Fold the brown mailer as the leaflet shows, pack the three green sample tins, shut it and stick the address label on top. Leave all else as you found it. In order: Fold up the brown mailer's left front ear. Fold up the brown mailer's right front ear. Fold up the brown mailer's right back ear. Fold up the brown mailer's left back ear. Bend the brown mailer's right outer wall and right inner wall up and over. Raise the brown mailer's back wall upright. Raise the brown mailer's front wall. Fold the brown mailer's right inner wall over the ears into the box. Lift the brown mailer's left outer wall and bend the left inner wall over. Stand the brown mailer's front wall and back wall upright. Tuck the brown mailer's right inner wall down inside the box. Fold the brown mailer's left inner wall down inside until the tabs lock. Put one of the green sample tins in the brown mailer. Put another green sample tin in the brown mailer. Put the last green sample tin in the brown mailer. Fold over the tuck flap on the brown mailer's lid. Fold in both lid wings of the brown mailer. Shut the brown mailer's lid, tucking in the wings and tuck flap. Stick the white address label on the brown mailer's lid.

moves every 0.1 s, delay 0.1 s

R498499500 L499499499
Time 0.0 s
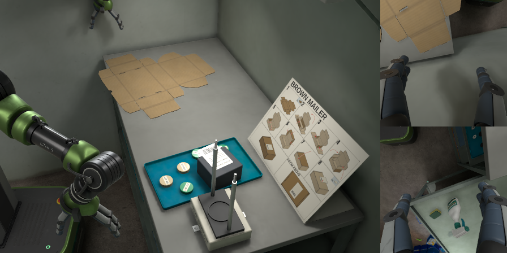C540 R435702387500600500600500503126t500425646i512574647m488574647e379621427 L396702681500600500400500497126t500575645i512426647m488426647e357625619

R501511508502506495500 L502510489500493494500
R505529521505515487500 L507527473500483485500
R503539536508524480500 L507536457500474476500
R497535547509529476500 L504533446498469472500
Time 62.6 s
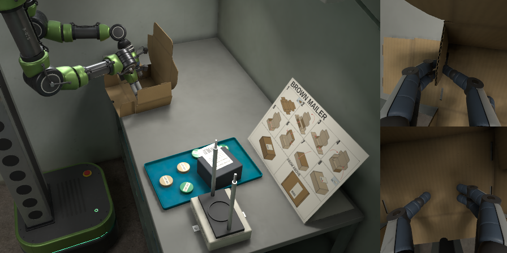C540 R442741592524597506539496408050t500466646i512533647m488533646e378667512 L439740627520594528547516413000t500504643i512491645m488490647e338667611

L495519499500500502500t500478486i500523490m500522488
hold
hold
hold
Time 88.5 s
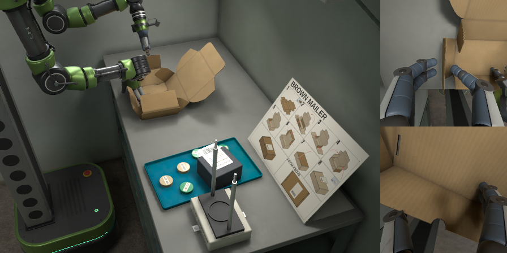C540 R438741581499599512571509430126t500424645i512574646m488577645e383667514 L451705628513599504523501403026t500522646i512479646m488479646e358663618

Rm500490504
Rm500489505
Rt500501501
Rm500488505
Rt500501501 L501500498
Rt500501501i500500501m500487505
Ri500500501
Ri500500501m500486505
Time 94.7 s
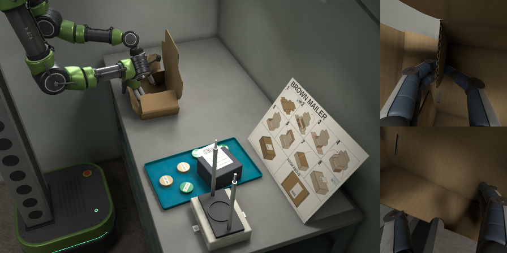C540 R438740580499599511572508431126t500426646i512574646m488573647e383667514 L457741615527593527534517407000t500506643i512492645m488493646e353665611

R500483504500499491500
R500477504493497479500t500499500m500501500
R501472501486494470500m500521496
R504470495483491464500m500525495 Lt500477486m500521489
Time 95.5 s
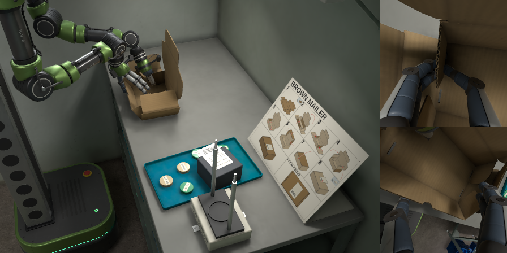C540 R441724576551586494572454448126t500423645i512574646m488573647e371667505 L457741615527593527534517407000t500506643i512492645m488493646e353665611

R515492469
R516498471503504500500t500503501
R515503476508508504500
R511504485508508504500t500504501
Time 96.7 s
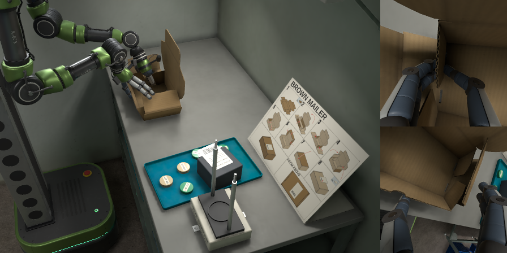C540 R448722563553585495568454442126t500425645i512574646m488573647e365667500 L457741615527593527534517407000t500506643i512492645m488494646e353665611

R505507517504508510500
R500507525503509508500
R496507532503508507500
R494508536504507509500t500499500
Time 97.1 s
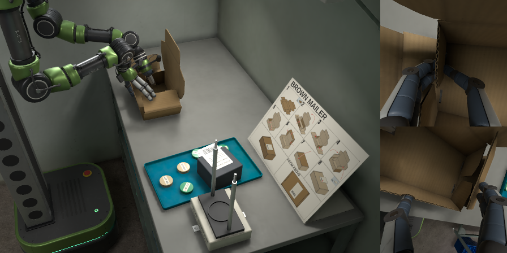C540 R448725568543590494567464435126t500429647i512574646m488574647e370667504 L457741615527593527534517408000t500506643i512492645m488493646e353665611

R494509536506506511500t500497500
R495511531507505514500t500496499
R497513524509505517500
R500516514509505518500t500497498
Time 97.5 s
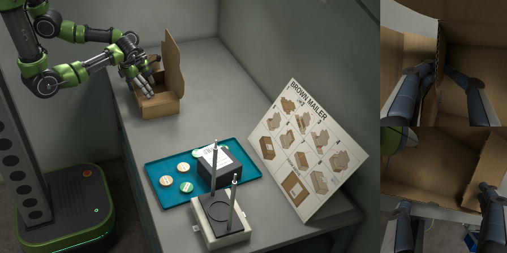C540 R446728578530595497567477429126t500427647i512574646m488574647e376667510 L457741615527593527534517407000t500506643i512492645m488493646e353665611

R504518505509504519500t500497498
R506518497509503517500t500497498
R508517490509503514500t500498499
R508514488507502509500m500498500
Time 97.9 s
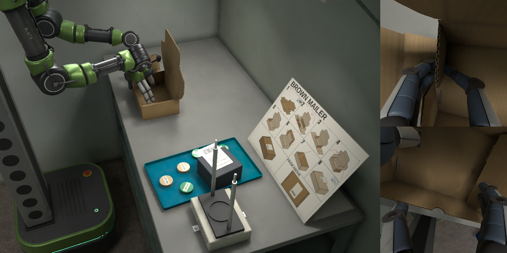C540 R446733580510599507567499426126t500422644i512574646m488575647e382667514 L457741615527593527534517407000t500506643i512492645m488493646e353665611

R506510491504502505500
Rt500505503
Rt500506503
Rt500508504m500502500
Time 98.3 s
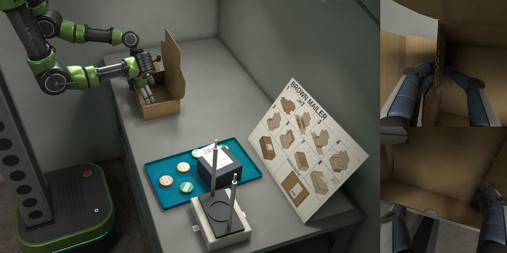C540 R447736577504599512566506425126t500419643i512574646m488572647e384667514 L457741615527593526534517407000t500506643i512492645m488494646e353665611

Rt500509504m500503499
Rt500510504
Rt500510504m500503499
Rt500509504m500503499
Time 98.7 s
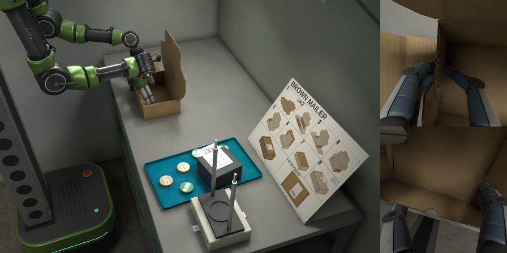C540 R447736577504599512566507425126t500423644i512574646m488572647e384667514 L457741614527593526534517407000t500506643i512492645m488494646e353665611

R501503497498496500500t500509501i500493500m500495499
R501504489493484498500t500512500i500487501m500488500
R500504480489471495500i500487500m500488500
R499503476489461492500t500510499i500488500m500489500
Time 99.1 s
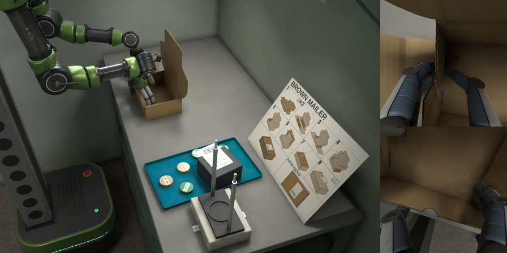C540 R447737575505599509573502432112t500435646i512565647m488564647e385666514 L457741614527593527534517407000t500506643i512492645m488494646e353665611

R498503475492457490500t500510499i500489500m500489500
R499503477495456489500t500510499i500495500m500497499
R500503478496456487500t500504500i500495500m500497500
R501503480495457486500t500502500i500499500
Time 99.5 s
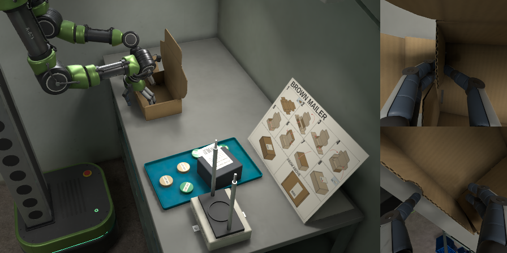C540 R447738566515599505596487476089t500446645i512554647m488551647e385666514 L457741614527593526534517407000t500506643i512492645m488494646e353665611

R501504480494456486500t500513500i500488500m500490500
R504503481493456487500t500524499i500482500m500483499
R507503481491455489500t500501500i500499500m500502500
R511502482490455492500t500492500m500508500
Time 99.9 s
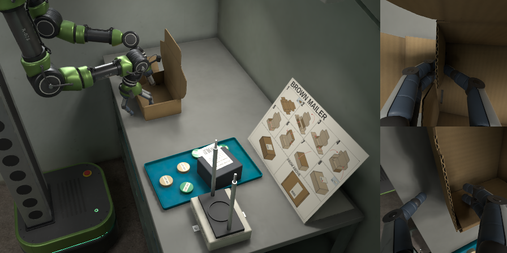C540 R448738559527596510591471528062t500462645i512542647m488540647e379667511 L457741614527593527534517407000t500506643i512492645m488494646e353665611

R513501482488454495500m500513500
R517499484486455497500m500510499
R519498486484456499500
R521497489483456500500t500499500m500505499
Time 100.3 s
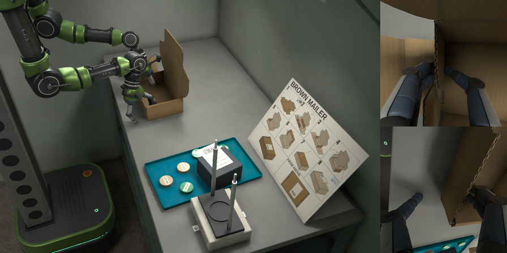C540 R452738553527595512561473575084t500450646i512550647m488551647e378667511 L457741614527593527534517407000t500506643i512491645m488494645e353665611

R521497491484456501500
R523497494485456501500m500501500
R521498495487461501500m500499500
R514499497491474501500m500498500
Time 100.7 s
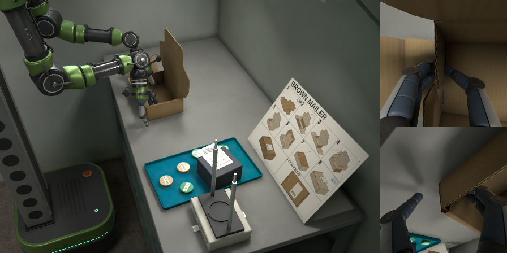C540 R460737550522597508514489598086t500449646i512550647m488555646e381667513 L457741614527593527534517408000t500506643i512491645m488494645e353665611

Rm500497501
Rm500496501
R501501501m500495501
R501501501500500500500
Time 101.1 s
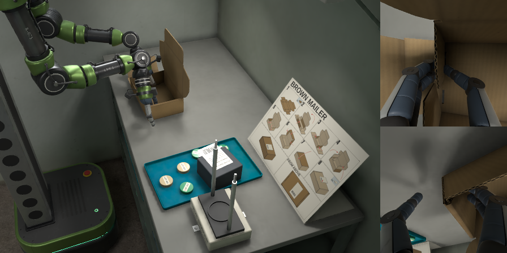C540 R462737549520598506497495600085t500449646i512550647m488554646e382667514 L457741614527593527534517408000t500506643i512491645m488494645e353665611

Rm500495501
Rm500495500
Rm500495500
Rm500495500
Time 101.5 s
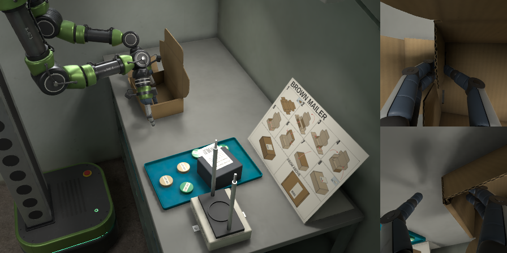C540 R462737549520598506497494600084t500449646i512550647m488551646e382667514 L457741614527593527534517408000t500506643i512491645m488494645e353665611

hold
hold
Rm500495501
hold
hold
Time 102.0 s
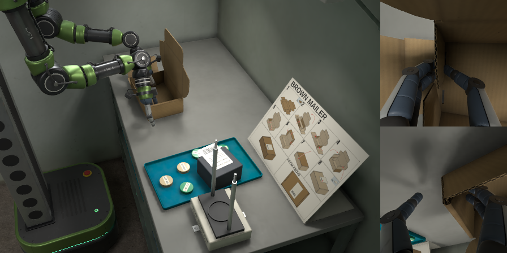C540 R462737549520598506497495600084t500449646i512550647m488551647e382667514 L457741614527593527534517407000t500506643i512491645m488494645e353665611

Rm500495500
hold
hold
hold
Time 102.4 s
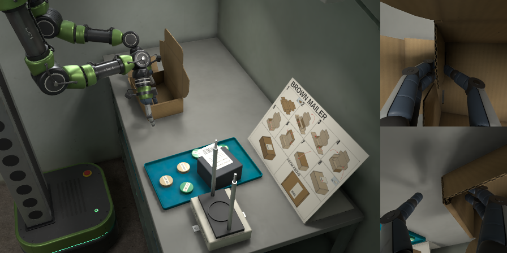C540 R462737549520598506497495600083t500449646i512550647m488550647e382667514 L457741614527593527534517407000t500506643i512491645m488494645e353665611

hold
hold
hold
hold
Rm500497500
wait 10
Rm500497499
hold
Rt500505500i500495500m500499500
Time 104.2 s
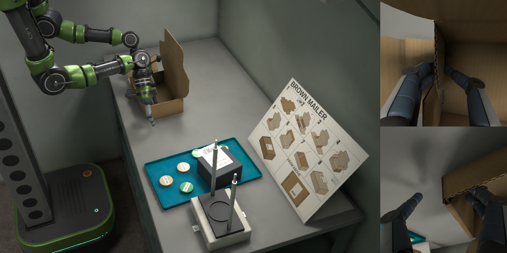C540 R462737549520598506497495600084t500449646i512550647m488550646e382667514 L457741614527593527534517407000t500506643i512491645m488494645e353665611

R502501502501497499500m500500501
R504502504502495499500i500495500
R505503504503493499500t500505500i500495500m500499500
R505503503503492499500t500505500i500495500
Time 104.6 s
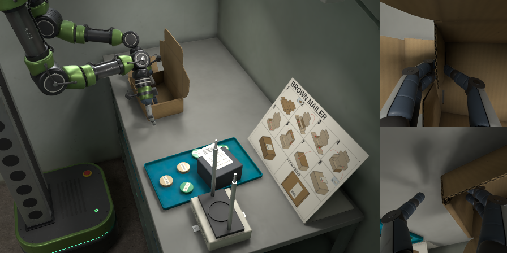C540 R463737550520598508493493600077t500454646i512546647m488551647e382667513 L457741614527593527534517407000t500506643i512491645m488494645e353665611

R505503502503492498500t500505500i500501500m500501500
R505503502503492498500t500505500m500501500
R504503502502493499500t500505500i500502500
R503502502502494499500t500505500
